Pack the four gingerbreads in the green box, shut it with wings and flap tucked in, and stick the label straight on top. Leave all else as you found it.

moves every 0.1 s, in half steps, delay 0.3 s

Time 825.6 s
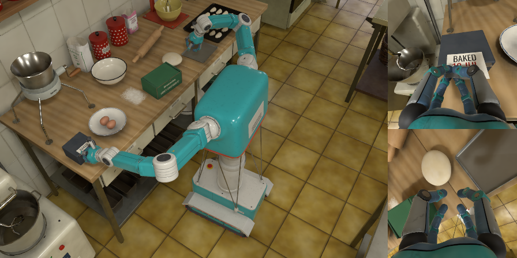C550 R486828688464591521578542454031t500477623i522500624m500522623r477500623e562807713 L357844505424548543520454586002t500508622i507500623m500493623r494500622e460796451

L502492503480500517500r509500495
L502492503480500517500r509500495
L504490502479502515500
L503490500479500515500m500510494
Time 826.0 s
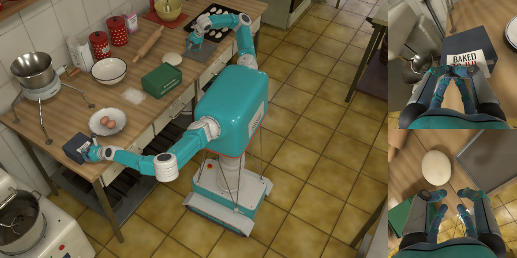C550 R486828688464591521578542454031t500477623i522500624m500522623r477500623e562807713 L357843506419546537524468592001t500508622i507500623m500493623r493500623e460796451

L502488503482500513500t500496498i489500494m500512493r511500494
L504482502487500512500t500495497i488501493m500513492r513500492
L505478504488500511500t500494497m500514492
L505472504491500509500
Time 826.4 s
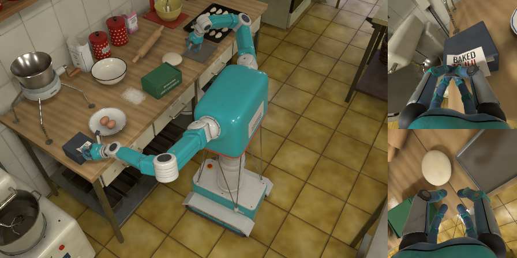C550 R486828688464591521578542454031t500477623i522500624m500522623r477500623e562807713 L357842506414541529527488596001t500508622i507500623m500494623r493500623e460797450

L508468504495500506500m499513492r515500491
L510466503500500503500i488501493m499513492
L512462499508500497500i488501493m499513492
L514466495515500489500i489501493m499513492r514500492
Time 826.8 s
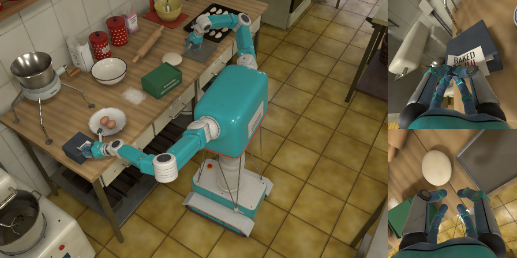C550 R486828688464591521578542454031t500477623i522500624m500522623r477500623e562807713 L357840507411538527527497596000t500507621i507500623m500494623r492500623e460797450

L508476494520500483500t500497498i493501496m499509495r509500495
L505476494524500482500i493501496m499509495
L506480495518500487500i493501496m499509495
Li492501496m499509495
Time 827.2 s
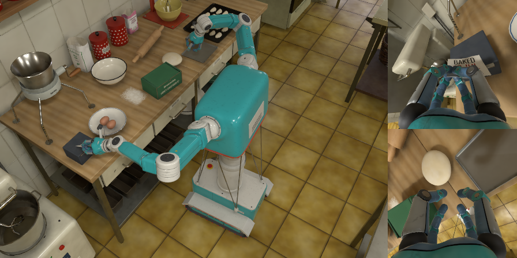C550 R486828688463591521578542454031t500477623i522500624m500522623r477500623e562807713 L359833507413540529527490596000t500507621i507500623m500494622r493500623e463795450

Li492501496m499509495
Li493501496m499509495
L504492502i493501496m499509495
L512466516i493501496m499509495
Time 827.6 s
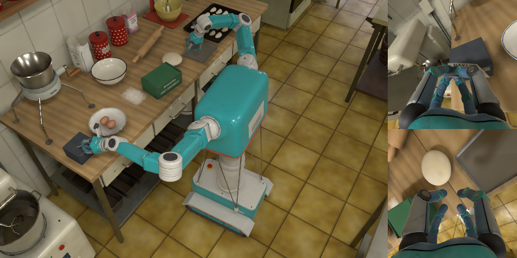C550 R486828688464591521578542454031t500477623i522500624m500522623r477500623e562807713 L360830507416543533526478594000t500508621i507500623m500494623r493500623e464794449

L522440534i493501497m498509495
L534438554506500491500i493501497m498509495
L543452573513502481500i493502497m498509495
L549474588520502470500i493502496m498509495
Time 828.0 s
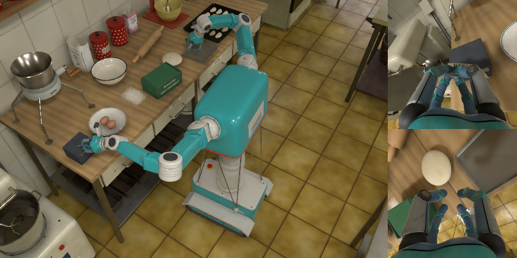C550 R486828687464591521578542454031t500477623i522500624m500522623r477500623e562807713 L361828508416543533526478594000t500508621i507500623m500494623r493500623e465793449

L556490598526502464500i493502496m498510495
L557496602526502461500t500496498i493502497m498510495
L556498600526502461500i493502497m498510495
L556498600528502460500i493502496m498510494
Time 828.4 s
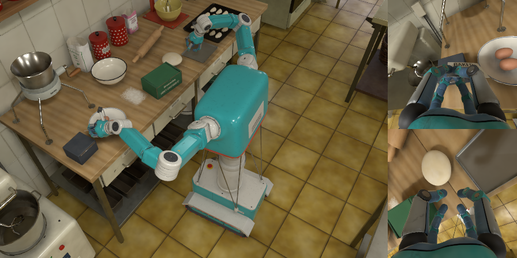C550 R486828688463591521578542454031t500477623i522500624m500522623r477500623e562807713 L370818524423551538523467591000t500508621i507500623m500494623r493500623e461794451

L556498600528504460500i493502496m498510494e445510537
L556498600526504461500i493502496m498510494e447504543
L557498599526502461500i493502497m498510495
L557502599526502461500i493502497m498510495
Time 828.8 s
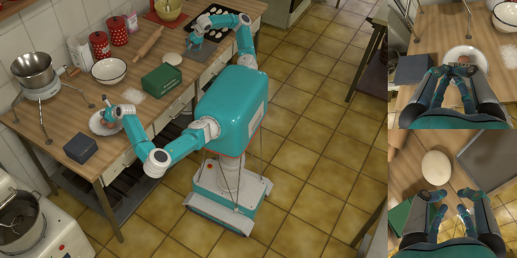C550 R486828688463591521578542454031t500477623i522500624m500522623r477500623e562807713 L382818546440562550510444582000t500507621i507500623m500494623r493500623e449797457

L559500598528502460500i493502497m498510494
L561500597528502460500i493502496m498510494
L562500596524504465500i493502496m498510494
L562502591507504490500i493502496m498510494e459498569
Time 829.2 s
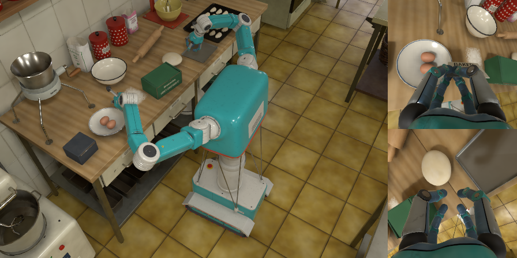C550 R486828688463591521578542454031t500477623i522500624m500522623r477500623e562807713 L395819569460566564492428569000t500507621i507500623m500494623r493500623e437799467

L562502588491504514500i493502497m498510494
L564500587483502527500i493502497m498510494
L562502586480502530500i493502497m498510494
L564502585480502530500i493502496m498510494
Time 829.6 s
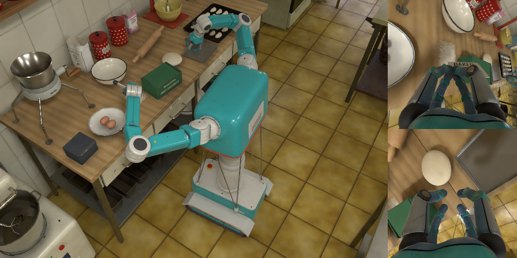C550 R486828687464591521578542454031t500477623i522500624m500522623r477500623e562807713 L408820590476563574477422559000t500507621i507500623m500494623r493500623e428800480

L566500583481502531500i493502496m498510494e494464628
L567502582481504531500i493502496m498510494e511460633
L567504582480504530500i493502497m498510494e525464636
L566504583480502530500i493502497m498510494e539468635
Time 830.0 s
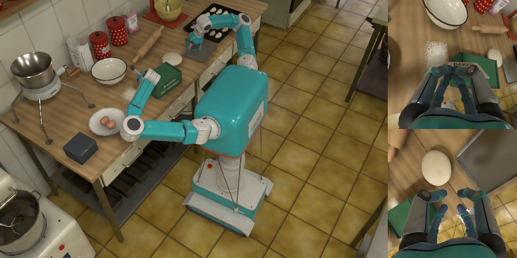C550 R486828688464591521578542454031t500477623i522500624m500522623r477500623e562807713 L423821612462567564496430571000t500507621i507500623m500494623r493500623e421793513

L564502577483502527500i493502496m498510494e549470622
L541500547490502517500i493502496m498510494
Li494502496m498510494
L500498497500500500500i494502497m498510495
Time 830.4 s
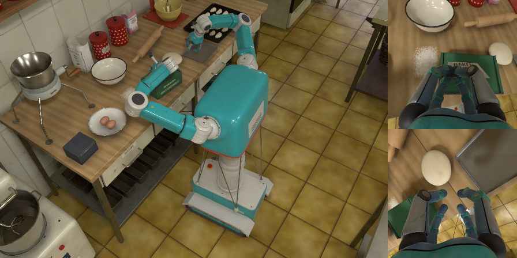C550 R486828688464591521578542454031t500477623i522500624m500522623r477500623e562807713 L435822628450566555511441580000t500507621i507500624m500494623r493500623e426787536

Li494502497m498510494
L503500500i493502497m498510494
L501518504498498501500i493502497m498510494
L500538507495496504500i493502497m498510494
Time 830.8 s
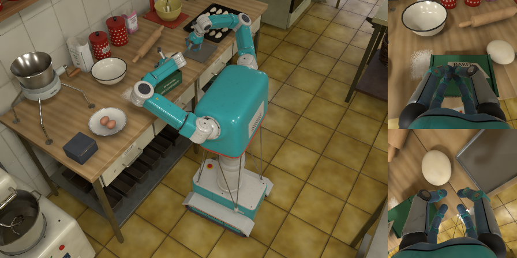C550 R486828688464591521578542454031t500477623i522500624m500522623r477500623e562807713 L440823634445565553516446583000t500507621i507500623m500494623r493500623e430785545

L503542508493496500500t500495497i493502497m498510494
L504538505492496496500i494502496m498510494
L506530498490498493500i494502496m498510494
L506524495487500489500i494502496m498510494
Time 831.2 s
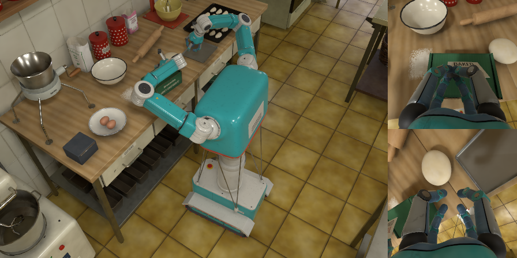C550 R486828688464591521578542454031t500477623i522500624m500522623r477500623e562807713 L440828635443565550515448584000t500507621i507500623m500494623r493500623e431788549

L505516496485500483500i494502497m498510494
L503510498481500477500i493502497m498510494
L498504501474500472500i493502497m498510494
L495500504469502468500i493502497m498510494
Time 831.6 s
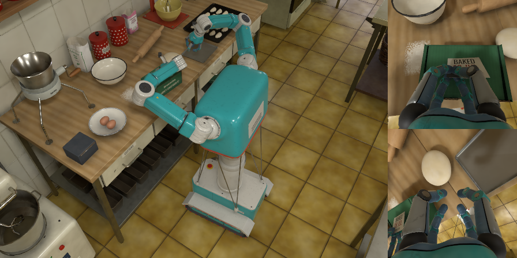C550 R486828688464591521578542454031t500477623i522500624m500522623r477500623e562807713 L441835635446572545511454588000t500507621i507500623m500494623r493500623e430790550

L494496505467502465500i494502497m498510494
L495496506465500466500i494502497m498510494
L495498506466500468500i493502497m498511494
L496498505466500468500i493502497m498511494
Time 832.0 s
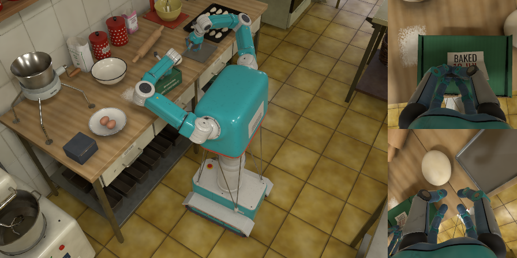C550 R486828688463591521578542454031t500477623i522500624m500522623r477500623e562807713 L441837635463588530503469595000t500507621i507500623m500494623r493500623e431792553

L495500506464498467500i493502496m498512493r510500494
L495500506466498470500i494502497m498511494r510500495
L497500502480500483500i494502497m498511493
L500498500494500495500t500495497i493502497m498513492r511500494
